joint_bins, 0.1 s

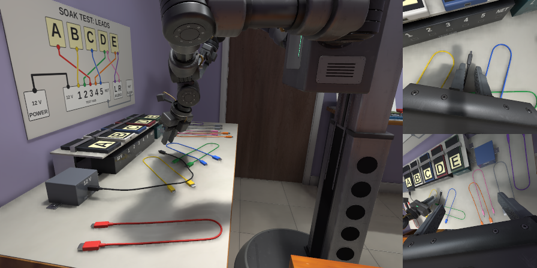R joints 128 47 -120 128 -52 -1 -7, 509 -235 293, 39 29 -88, 0 -95 -31, 110. L joints 90 26 -117 108 -41 -30 -49, 557 117 62, 42 -26 -87, -52 -86 0, 20. Torso joints 732. Base. Camera 314 873 321, 15 -95 -29, -99 -16 2

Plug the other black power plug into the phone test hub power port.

128 128 128 128 128 128 128 255 125 126 128 122 131 129 124 46 128 128 128 128
